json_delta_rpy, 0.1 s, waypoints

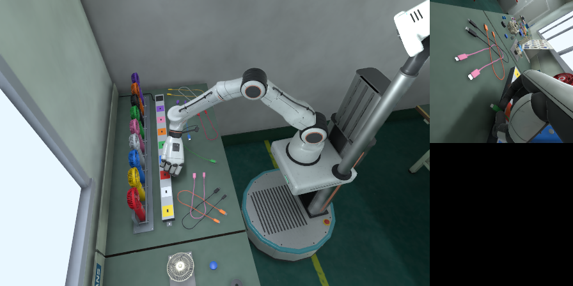R 720 -110 24, 37 2 -93, 6 100 5, 0, tips 24 52 154, 26 80 156, 9 62 96, -14 59 85, -31 57 77. Base. Camera 675 661 1137, -15 -62 -77, -97 24 -1

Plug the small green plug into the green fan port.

{"arm": {"position": {"x": 0.8, "y": -0.2, "z": -3.7}, "thumb": {"thumb_x": 0.1, "thumb_y": 1.0, "thumb_z": -0.3}, "index": {"index_x": 0.1, "index_y": -0.9, "index_z": -0.2}, "middle": {"middle_x": -0.1, "middle_y": 0.2, "middle_z": 0.4}, "ring": {"ring_x": -0.2, "ring_y": -0.3, "ring_z": -0.3}, "little": {"little_x": 0.5, "little_y": 0.0, "little_z": -0.1}}, "base": {"forward": -0.1, "left": -0.1, "turn_left": 0.0}}
